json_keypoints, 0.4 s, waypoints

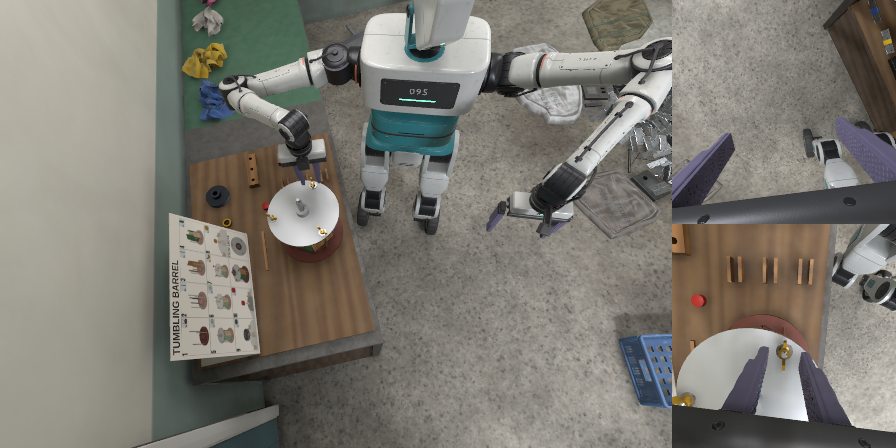R 335 -292 227, 0 0 -100, -27 96 0, 39. L 428 311 241, 0 0 -100, 0 -100 0, 128. Base. Camera 860 -25 1163, -38 -16 -91, -18 98 -10
{"right": {"points": [335.4, -292.8, 346.8, 343.2, -320.8, 226.7, 327.3, -264.1, 226.9]}, "left": {"points": [428.1, 311.1, 360.5, 428.3, 237.1, 240.5, 428.2, 385.1, 240.5]}, "base": [0.0, 0.0, 0.000]}

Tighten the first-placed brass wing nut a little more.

{"right": {"points": [336.2, -291.7, 330.7, 345.0, -315.9, 210.6, 327.4, -267.1, 210.7]}}
